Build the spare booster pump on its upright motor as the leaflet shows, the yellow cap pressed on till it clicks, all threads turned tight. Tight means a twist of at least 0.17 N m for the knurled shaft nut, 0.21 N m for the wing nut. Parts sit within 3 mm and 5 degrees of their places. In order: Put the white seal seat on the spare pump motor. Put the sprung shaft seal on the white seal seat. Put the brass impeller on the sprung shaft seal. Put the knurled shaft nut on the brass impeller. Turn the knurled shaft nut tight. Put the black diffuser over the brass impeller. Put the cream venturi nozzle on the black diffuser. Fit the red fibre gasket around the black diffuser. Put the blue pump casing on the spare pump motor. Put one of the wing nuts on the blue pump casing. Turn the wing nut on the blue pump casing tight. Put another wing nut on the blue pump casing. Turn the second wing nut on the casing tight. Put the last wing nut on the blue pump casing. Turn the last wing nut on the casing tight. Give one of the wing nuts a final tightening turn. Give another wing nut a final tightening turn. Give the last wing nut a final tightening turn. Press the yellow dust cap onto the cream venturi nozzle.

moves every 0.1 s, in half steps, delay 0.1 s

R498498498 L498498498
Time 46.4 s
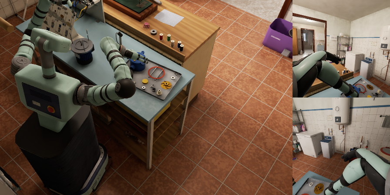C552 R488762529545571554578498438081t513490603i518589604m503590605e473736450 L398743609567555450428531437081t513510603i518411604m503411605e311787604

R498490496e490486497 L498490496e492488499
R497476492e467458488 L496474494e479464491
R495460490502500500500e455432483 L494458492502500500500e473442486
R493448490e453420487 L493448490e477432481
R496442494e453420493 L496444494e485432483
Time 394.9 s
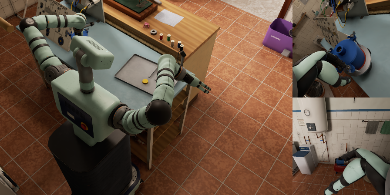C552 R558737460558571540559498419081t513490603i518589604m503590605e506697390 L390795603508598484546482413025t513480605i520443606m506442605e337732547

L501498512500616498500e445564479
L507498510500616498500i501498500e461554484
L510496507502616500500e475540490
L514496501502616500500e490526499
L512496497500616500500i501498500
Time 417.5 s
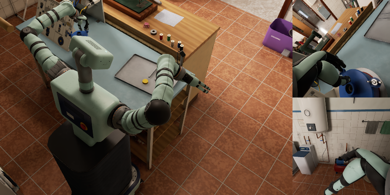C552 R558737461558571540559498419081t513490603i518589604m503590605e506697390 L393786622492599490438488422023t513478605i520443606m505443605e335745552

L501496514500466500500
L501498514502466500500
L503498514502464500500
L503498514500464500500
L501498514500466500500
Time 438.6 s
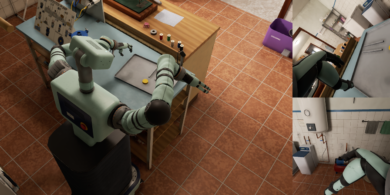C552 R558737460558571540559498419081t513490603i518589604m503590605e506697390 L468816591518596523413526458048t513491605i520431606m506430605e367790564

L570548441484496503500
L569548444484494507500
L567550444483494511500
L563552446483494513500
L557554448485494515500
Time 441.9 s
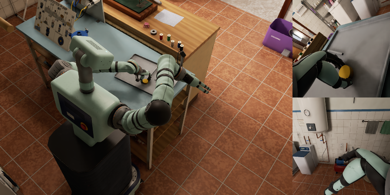C552 R558737460558571541559498419081t513490603i518589604m503590605e506697390 L496852566500600500415500447035t513485605i520438606m506437605e401808553

Lt500492498i500502499m500501499
Lt501488498i500503499m500502499
hold
Li499506499m499505499
hold
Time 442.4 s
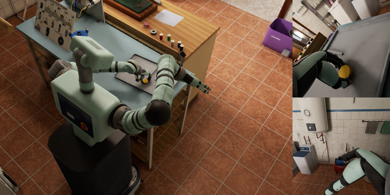C552 R558737460558571541559498419081t513490603i518589604m503590605e506697390 L496852566500600500415500447034t513484604i520438605m506437605e401808553

hold
L494476500502500498500
L484454505504498494500
L463440516507494488500
L442434526511492483500
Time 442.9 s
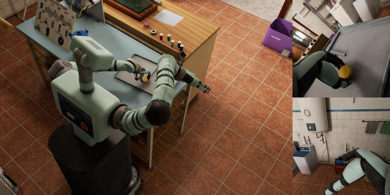C552 R559737460558571541559498419081t513490603i518589604m503590605e506697390 L493845567504600503416504446034t513484604i520438605m505437605e396807555

L428432531513492483500
L422434535513490483500
L420436537513490485500
L420438537513490489500e417470511
L420440537513488491500e420462509
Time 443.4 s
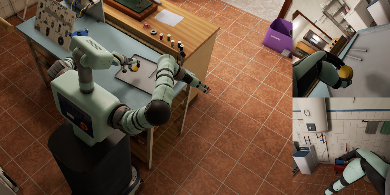C552 R558737460558571541559498419081t513490603i518589604m503590605e506697390 L474827577518597516423524440034t513484604i520438605m505437605e372802558

L418440537512488493500e422460503
L418440537510488495500
L418442537510488497500
L418442539508488499500
L418442539506488502500
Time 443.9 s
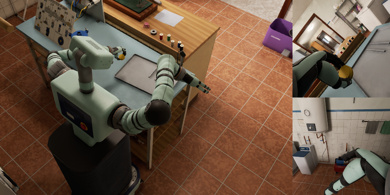C552 R558737460558571541559498419081t513490603i518589604m503590605e506697390 L451811587521594528432534435034t513484604i520438605m505437605e351789557

L418444541504488504500
L416446541502486506500
L416446541500486506500
L416448541499488508500
L415450544495488508500
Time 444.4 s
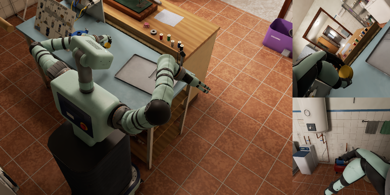C552 R558737461558571540559498419081t513490603i518589604m503590605e506697390 L428797599514594532438533429034t513484604i520438605m505437605e333765552

L414450542491486509500
L416452541489486509500e472452468
L417456543486488507500
L411462548480488507500
L407472548476486508500
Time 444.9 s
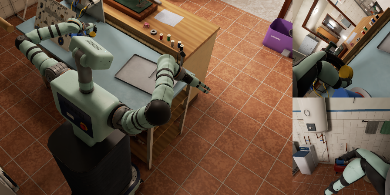C552 R558737460558571541559498419081t513490603i518589604m503590605e506697390 L404785611504597522445521419034t513484604i520438605m505437605e326754544

L409490546474486506500
L419510543474488504500
L446532528480492503500t500491498m501504499
L475540510490496503500
L492526501
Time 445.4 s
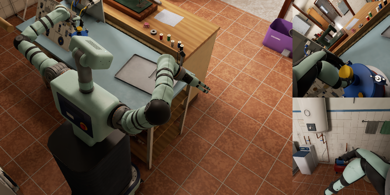C552 R558737461558571540559498419081t513490603i518589604m503590605e506697390 L385788621500600501453501412034t513484604i520438605m505437605e326753544

L498506498500498500500
L500498496
hold
hold
hold
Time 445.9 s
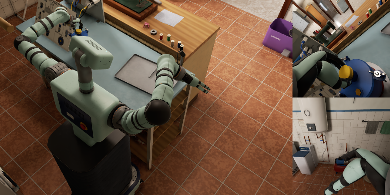C552 R558737461558571540559498419081t513490603i518589604m503590605e506697390 L384791621500600500453500412034t513484604i520438605m506437605e326754544

hold
L502496496
hold
hold
L500496496
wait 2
L500498496
L498500496
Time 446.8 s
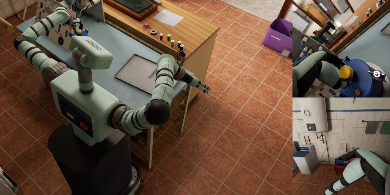C552 R558737461558571540559498419081t513490603i518589604m503590605e506697390 L384791621500600500453500411034t513484604i520438605m506437605e326754544

L498500496
L500500496
L502500498
L500500498
L500500498
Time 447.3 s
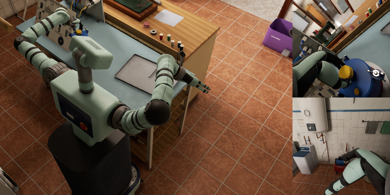C552 R558737461558571540559498419081t513490603i518589604m503590605e506697390 L384792621500600500453500412034t513484604i520438605m506437605e326754544

L500500496
hold
L500502496t502490499
L500504498
L500506498
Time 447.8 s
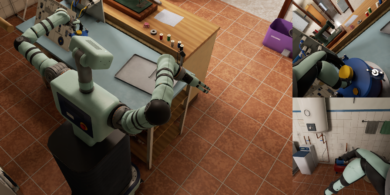C552 R558737461558571540559498419081t513490603i518589604m503590605e506697390 L384793621500600500453500412034t513484604i520438605m506437605e326755544

L500504498
L500502496
L500500496
L500496498
hold
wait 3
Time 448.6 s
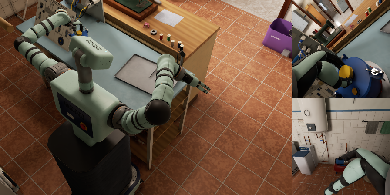C552 R558737461558571540559498419081t513490603i518589604m503590605e506697390 L384794621500600500453500412034t514484605i520438605m506437605e326755544

hold
L500500496t500487498i499507499m500506499
L500502496t501478494i499511498m499510497
L500504498t502471490i498515496m499514495
L500506498
L500508498t503471490i498516496m500514495
L498510498m500514496
L498512498
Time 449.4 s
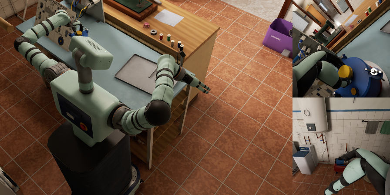C552 R558737460558571541559498419081t513490603i518589604m503590605e506697390 L384795620500600501453501411032t513483604i519439605m505438604e326756544

L498512498
hold
L498512500
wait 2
L498508500t501485497i499508499m500507499
L498502498t500501500i500501500m500501500
L498498498i500499500m500499500
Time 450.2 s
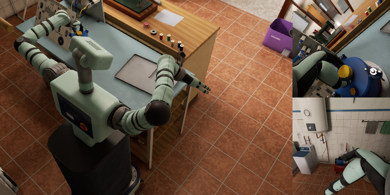C552 R558737460558571541559498419081t513490603i518589604m503590605e506697390 L384795620500600501453501412033t513483604i519438605m505438605e326756544

L498496498t500501500i500499500m500499500
Lt500501500i500498500m500498500
Lt500502500i500497500m500497500
Lt500509500i500491500m500492500
L500496498t500508500
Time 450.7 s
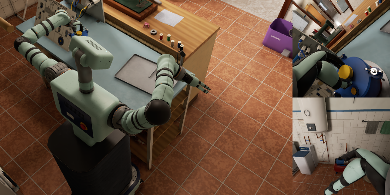C552 R558737461558571540559498419081t513490603i518589604m503590605e506697390 L384795621500600500453500412040t513487604i520435605m505434605e326756544

Lt500505500i500496500m500496500
L500492498i500499500
L500470494
L501444488502498500500t500502500i500498500m500497500
L502426466510494495500t500505500i500495500m500494500
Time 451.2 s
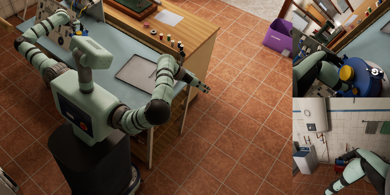C552 R558737461558571540559498419081t513490603i518589604m503590605e506697390 L384791620500600500454500411052t513493604i520428605m505429605e326754543

L500416442515488491500
L498416430519484491500
L499420426523482490500
L499424422523480490500
L501430424522482493500
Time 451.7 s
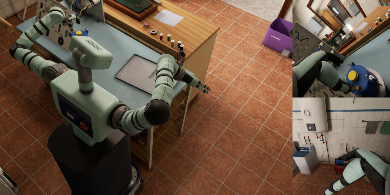C552 R558737460558571540559498419081t513490603i518589604m503590605e506697390 L384769604507598519467521408062t513498604i520424605m505423605e318762534

L502450436520486495500
L501470452514488497500
L500486474508494497500
hold
L500498498
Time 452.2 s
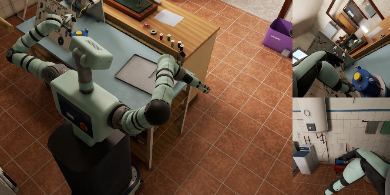C552 R558737460558571540559498419081t513490603i518589604m503590605e506697390 L384760592508594534478535409062t513498604i520424605m505423605e316764530

hold
hold
hold
hold
hold
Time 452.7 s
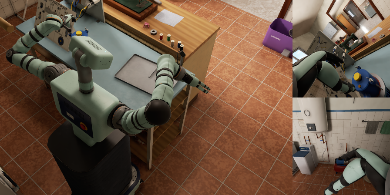C552 R558737460558571540559498419081t513490603i518589604m503590605e506697390 L384760592508594534478535409062t513498604i520424605m505423605e316763530

hold
L500496498
hold
hold
hold
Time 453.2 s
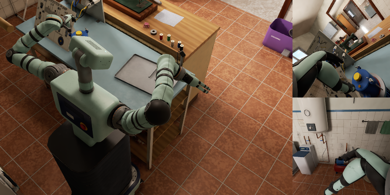C552 R558737461558571540559498419081t513490603i518589604m503590605e506697390 L384760592508594533478535409062t513498604i520424605m505423605e316763530

done
